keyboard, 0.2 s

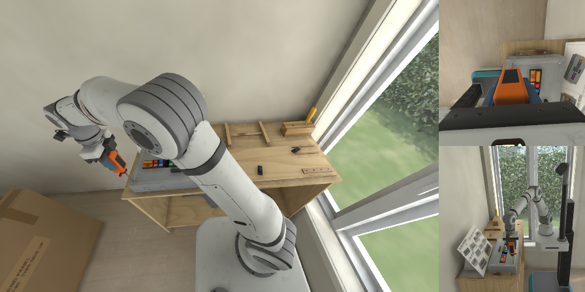R -398 461 319, 1 100 0, -12 0 99, 42. Base. Head -5 49. Camera 693, 0 76 66, 100 0 0

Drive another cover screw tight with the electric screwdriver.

> d11 r11 w1 x12
